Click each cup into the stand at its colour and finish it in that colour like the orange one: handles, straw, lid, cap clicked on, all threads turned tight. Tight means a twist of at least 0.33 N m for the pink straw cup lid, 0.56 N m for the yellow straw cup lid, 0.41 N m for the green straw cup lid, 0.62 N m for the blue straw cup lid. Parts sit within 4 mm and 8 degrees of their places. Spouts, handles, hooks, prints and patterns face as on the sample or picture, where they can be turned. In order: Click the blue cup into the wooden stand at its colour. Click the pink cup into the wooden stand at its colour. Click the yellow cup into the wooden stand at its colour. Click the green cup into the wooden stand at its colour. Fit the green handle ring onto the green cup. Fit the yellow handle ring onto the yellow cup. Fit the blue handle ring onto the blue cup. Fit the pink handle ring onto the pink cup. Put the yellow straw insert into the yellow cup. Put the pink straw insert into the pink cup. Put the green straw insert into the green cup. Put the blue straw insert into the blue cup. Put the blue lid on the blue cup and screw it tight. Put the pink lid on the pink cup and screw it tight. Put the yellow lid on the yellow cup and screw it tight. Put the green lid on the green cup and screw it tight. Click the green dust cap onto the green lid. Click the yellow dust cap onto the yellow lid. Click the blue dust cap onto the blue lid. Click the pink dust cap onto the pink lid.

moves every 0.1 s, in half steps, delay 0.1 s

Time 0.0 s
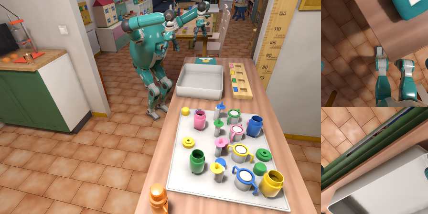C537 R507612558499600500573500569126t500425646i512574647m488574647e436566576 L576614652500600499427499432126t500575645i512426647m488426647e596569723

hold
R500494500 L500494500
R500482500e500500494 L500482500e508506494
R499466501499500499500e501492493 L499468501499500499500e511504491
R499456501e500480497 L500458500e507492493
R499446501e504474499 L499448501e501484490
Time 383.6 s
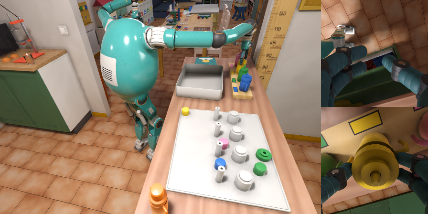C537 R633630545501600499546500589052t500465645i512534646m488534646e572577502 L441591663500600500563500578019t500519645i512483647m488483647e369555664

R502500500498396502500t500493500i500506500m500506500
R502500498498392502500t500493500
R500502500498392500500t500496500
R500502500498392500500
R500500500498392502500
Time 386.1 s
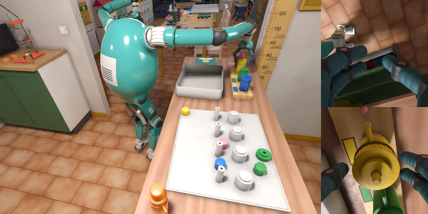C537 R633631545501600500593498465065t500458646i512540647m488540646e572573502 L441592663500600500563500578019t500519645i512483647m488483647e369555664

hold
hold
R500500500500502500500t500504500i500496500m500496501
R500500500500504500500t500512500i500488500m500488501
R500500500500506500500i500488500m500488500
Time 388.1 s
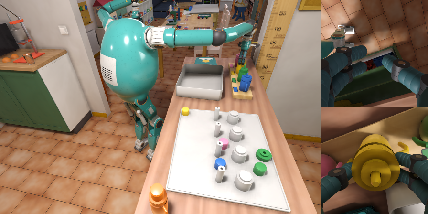C537 R634631545501600499442500419047t500468645i512532646m488532646e572574503 L441592663500600500563500578019t500519645i512483647m488483647e369555664

R500504500502586498500
R500506500504586499500
R500506500504588499500
R500504500502588498500
R500504500500588498500
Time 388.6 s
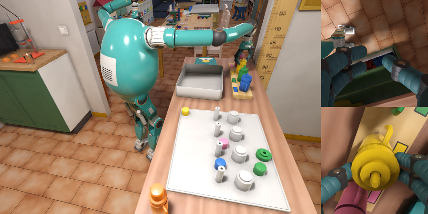C537 R634631545501600499401500487047t500468645i512531646m488532646e572575503 L441592663500600500563500578019t500519645i512483647m488483647e369555664

R500506500503588496500
R498506500503588496500
R498506500500588498500
R500506500500588498500
R500506500500574498500
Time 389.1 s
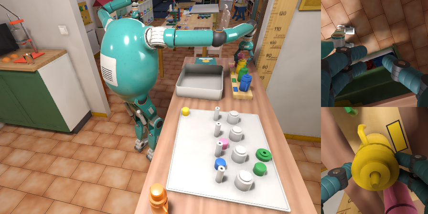C537 R634631545501600500423501564047t500468645i512531646m488532646e572575503 L441591663500600500563500578019t500519645i512483647m488483647e369555664

R500506500500550498500
R500504500498534500500
R500506500498528500500
R500506500498528500500
R500506500498528498500
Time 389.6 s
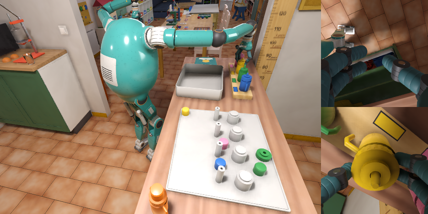C537 R634632545501600500462500592047t500468645i512531646m488532646e572575502 L441592663500600500563500578019t500519645i512483647m488483647e369555664

R500506500498526498500
R500506500498526500500
R500506500498528500500
R500506500498528500500
R500508500500528500500
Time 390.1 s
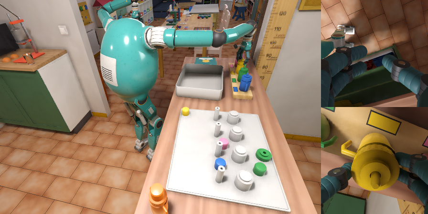C537 R633632545501600500487500599047t500468645i512531646m488532646e572575502 L441592663500600500563500578019t500519645i512483647m488483647e369555664

R500508500500528500500
R500506500498528500500
R500506500498528500500
R500508500498526500500
R500506500500520500500
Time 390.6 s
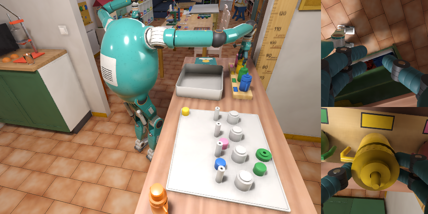C537 R633632545502600500513500599047t500468645i512531646m488532646e572575502 L441592663500600500563500578019t500519645i512483647m488483647e369555664

R500500500500492500500
hold
hold
hold
hold
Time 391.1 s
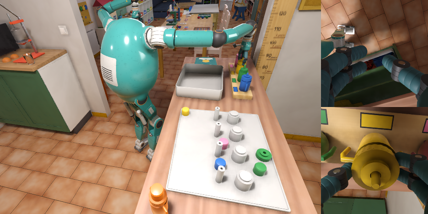C537 R633632545502600500511500599047t500468645i512531646m488532646e572575501 L441592663500600500563500578019t500519645i512483647m488483647e369555664

R500502500500504500500t500521494i500484496m500484496
R500502500500506500500t500501500i500499500m500499500
R500502500498506500500t500499500i500501500m500501500
Rt500497500i500502500m500502500
Rt500497500i500503500m500503500
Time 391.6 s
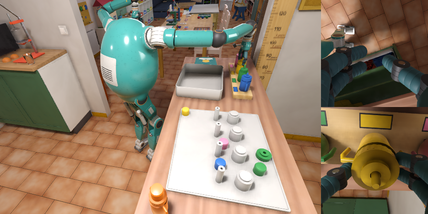C537 R633632545502600500514500599050t500466645i512533646m488534646e572575501 L441591663500600500563500578019t500519645i512483647m488483647e369555664

Rt500493500i500508500m500508500
Rt500492500i500509500
Rt500494500i500507500m500505500
Ri500503500
R500492500t500498500i500502500m500502500
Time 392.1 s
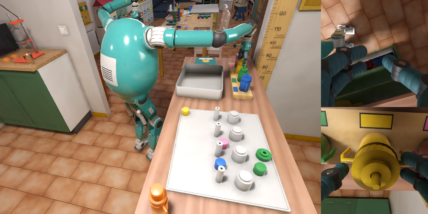C537 R633632545502600500514500599066t500458645i512541646m488541646e572575501 L441591663500600500563500578019t500519645i512483647m488483647e369555664

R500478500
R500458500
R500436500
R500432500
R500448500
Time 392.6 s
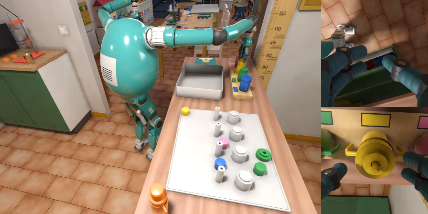C537 R633623545502600500514500599069t500456645i512543646m488543646e572572502 L441591663500600500563500578019t500519645i512483647m488483647e369555664

R500470500
R500488500
hold
hold
B498499499
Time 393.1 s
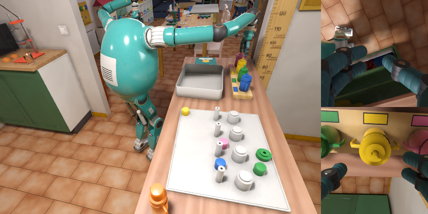C537 R633615545502600500514500599070t500456645i512543646m488543646e572568503 L441592663500600500563500578019t500519645i512483647m488483647e369555664

B494495495
R500500498 B487489489
R501500494502500500500 B480484483
B473479478
B468475474
